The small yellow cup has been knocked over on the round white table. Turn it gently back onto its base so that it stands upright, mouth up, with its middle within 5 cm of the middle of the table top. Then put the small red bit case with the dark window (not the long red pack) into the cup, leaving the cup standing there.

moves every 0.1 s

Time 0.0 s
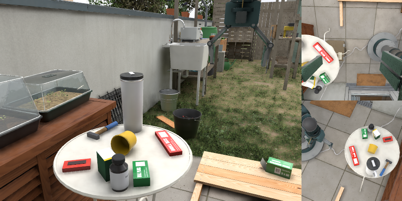C518 R579538463500600500593500462164e660357385

hold
R496501499
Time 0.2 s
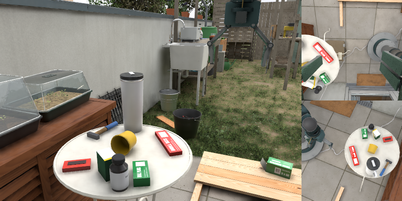C518 R578538462500600500593500462164e660357385

R490502497501500500497
R481505495503500499500
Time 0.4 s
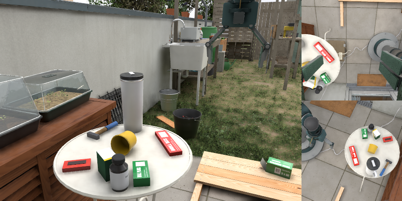C518 R575539462500600501593500462161e659357385

R472507492504500498495
R462511490505500498500
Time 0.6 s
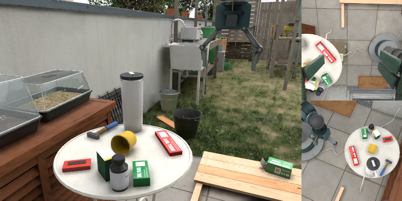C518 R568541459502600505593500462156e655359386

R456514488506500498494
R452516488506500498500
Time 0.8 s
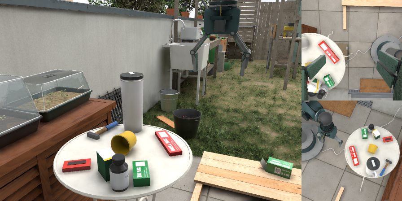C518 R558544457505599510593500462150e647361387

R451516488505500498495
R452517487504500499500
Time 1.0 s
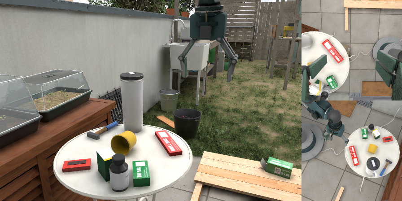C518 R547548454507599515592499462145e638364388

R453519487504499499494
R454519487505499499500
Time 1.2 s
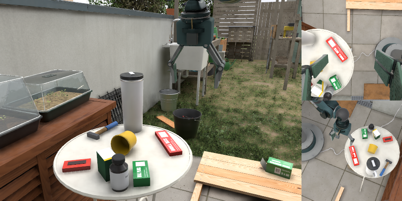C518 R537552450509598519593499462139e629368388

R453520487505500499495
R454520487504500500500
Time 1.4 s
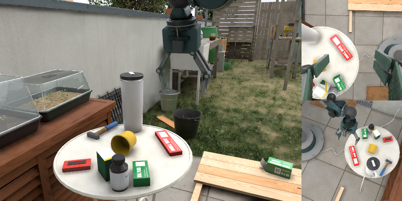C518 R526557447510597523593499462133e619373388

R453521488504500500495
R454521488504500499500
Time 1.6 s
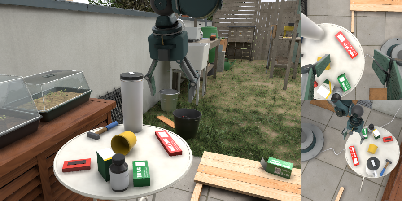C518 R516562444512596526592499462128e610378387

R454522488504499499494
R455522488505499499500
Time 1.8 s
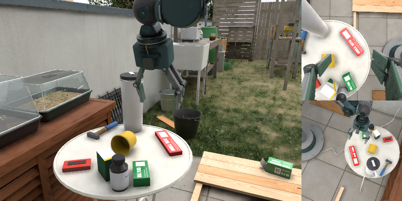C518 R506567441513595530593499462122e601385386

R455523488505500499493
R455524489505500499500
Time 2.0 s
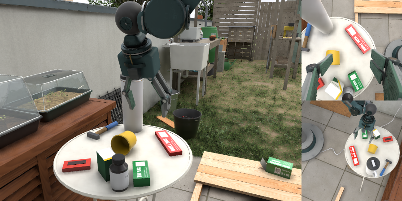C518 R495572439515593534592499462115e592392385

R456524489506499499495
R456525490507499498500
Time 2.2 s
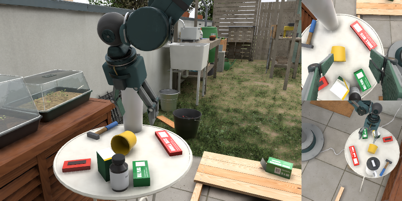C518 R486577436517591539593499462110e583400383

R457527492508500498500
R463527494508500498500
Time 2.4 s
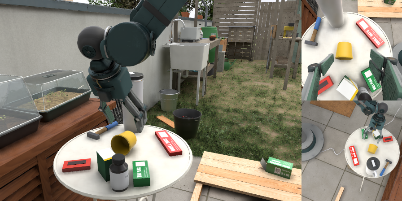C518 R476584434519588544592499462110e574410380

R470524495508499498500
R479519498507499498500
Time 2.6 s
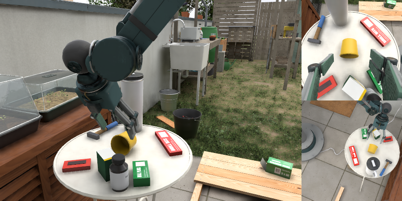C518 R470589433521584549592499462110e567419378

R488514500505499499497
R494507501503499500500
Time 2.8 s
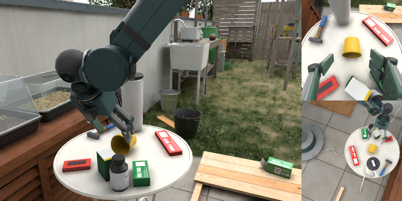C518 R468591434522582553593499462110e564424377

hold
R500500500
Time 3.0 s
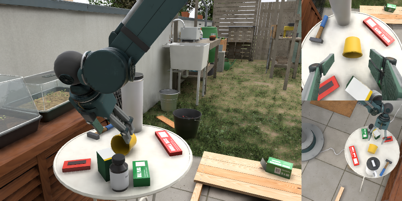C518 R468591434522582553593500462107e563425376

hold
hold
hold
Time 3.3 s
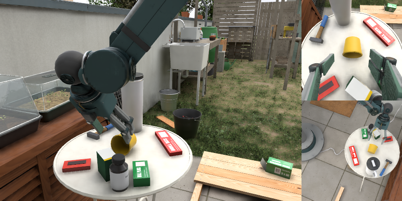C518 R468592434521582553593500463107e563425376

R502504503
R504508506
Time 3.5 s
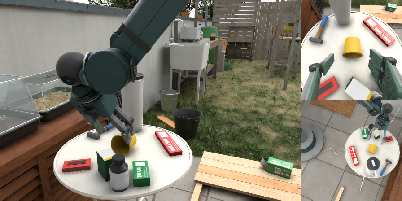C518 R468592434521582553593500463107e563425377

R506514511
R508519514
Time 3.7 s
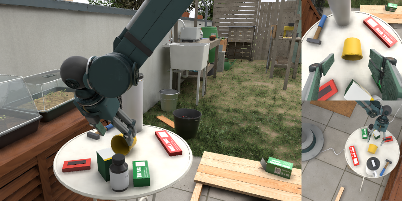C518 R470596437521582553593500463107e563426378

R508523516500501500500
R507524515
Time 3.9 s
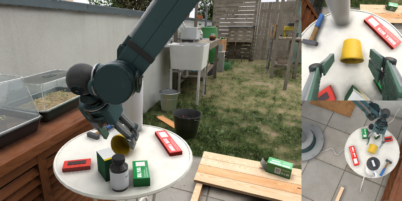C518 R471600440521582553593500462107e561429380

R506522514
R505518512500500500464
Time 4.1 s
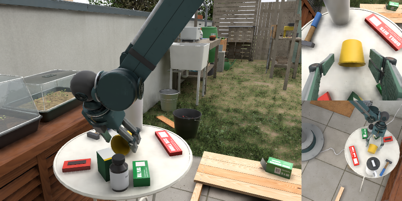C518 R473606443522582553592500462107e560433383

R503511507
R501505502
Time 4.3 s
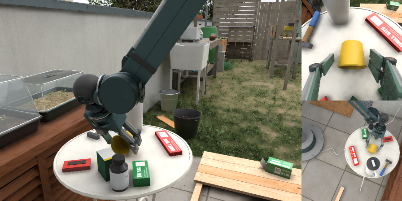C518 R473608445522582553593500462107e559435384

hold
hold
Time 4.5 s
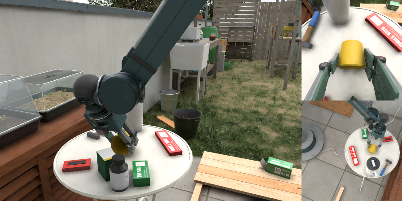C518 R473608445522582553593500462074e559435384

R500500500
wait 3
R500498500498501501500
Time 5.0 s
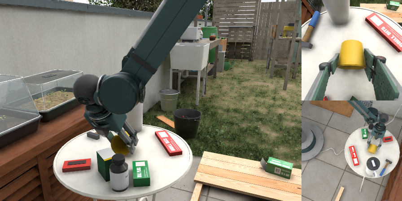C518 R473608445522582553592500462074e559435384

R500495500496502503500
R501492501494503506500
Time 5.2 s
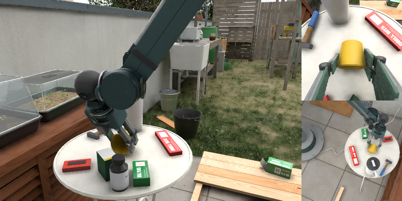C518 R473607445520585549592502460074e560433385

R501491501492504509500
R501489501489506511500
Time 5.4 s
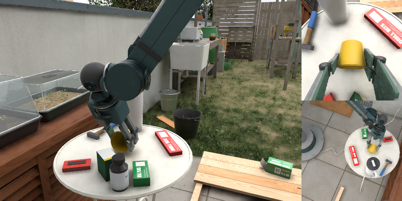C518 R474605445515589543590505456074e563428387

R501490500487506512500
R502491502487506512500
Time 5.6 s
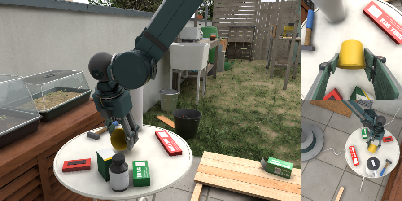C518 R474603445509594533587508451074e568423390

R502492502487507513500
R502493502486507513500
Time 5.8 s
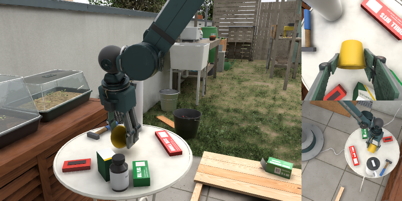C518 R474602446504596526584511447074e572418394

R502494502486506513500
R502496503487506513500
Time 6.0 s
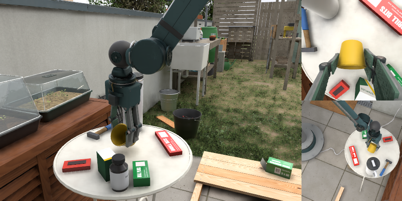C518 R474601446496599516580513442074e576414398

R502496503487506512500
R502498503486506512500
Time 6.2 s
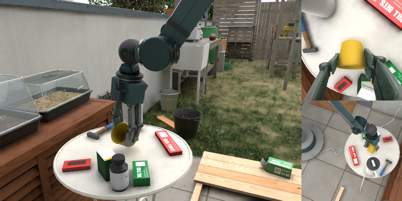C518 R475600447485599504575514435074e579412402

R502499503486507513500
R503500503487507513500
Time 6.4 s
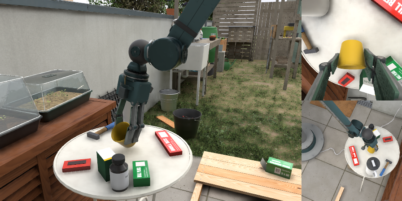C518 R475600447476597495570514430074e582411407

R502500502487506513500
R502501503487506513500
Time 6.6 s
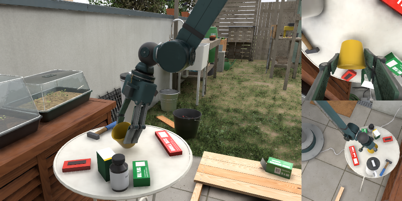C518 R476600448466593488565514425074e584411411

R502502503486507512500
R502504502486507512500
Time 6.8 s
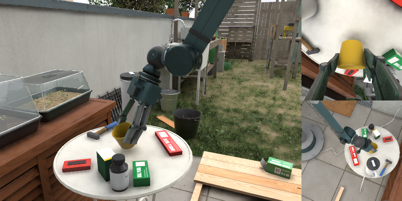C518 R476600448459590482561512421074e586412416

R501504502487506512500
R501504502487506512500
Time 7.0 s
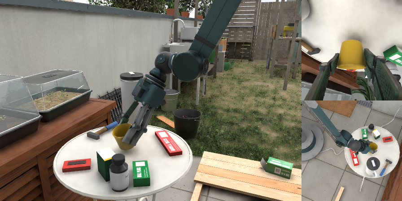C518 R476601448450583476555510417074e587415421

R501505502487506512500
R501505501488505511500
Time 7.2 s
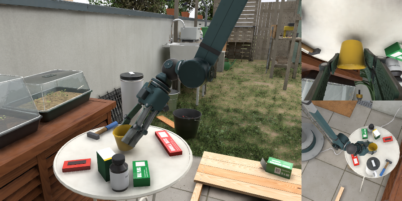C518 R476602449439574470549505413074e587419426

R500505501490504509500
R500504501492503507500
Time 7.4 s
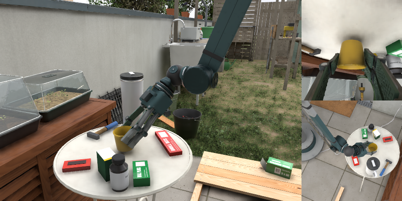C518 R476603449434567467546502411074e586423430

R501503500495502504500
hold
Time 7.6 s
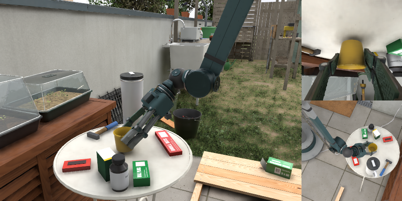C518 R477604449432565466545501411074e586426432

R500500500499499500500
hold
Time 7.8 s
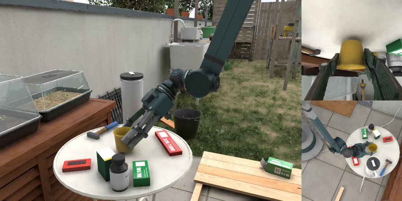C518 R477604449432564465545500411074e586426433

R500500500500500500500
hold
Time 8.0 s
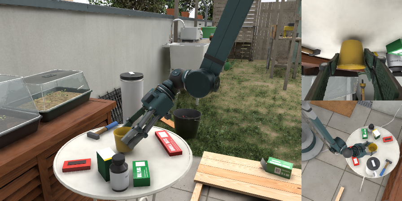C518 R477604449432564466545500411074e586426433

R500501500
R500502500
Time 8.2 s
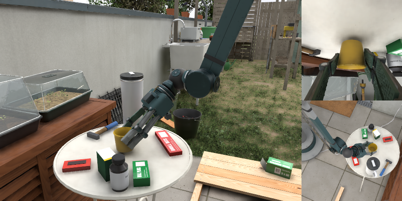C518 R477604449432565466545500411074e586426433

R500503500
R499505500
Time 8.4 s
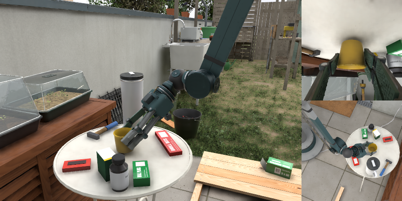C518 R476605449432564466545500411074e586427433

R499507500
R500506500
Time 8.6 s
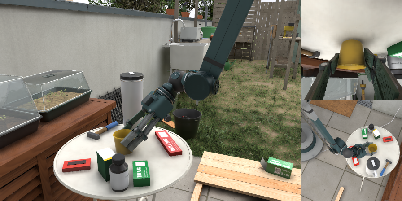C518 R476606449432564466545500411074e585428433

R500504500500500499530
hold
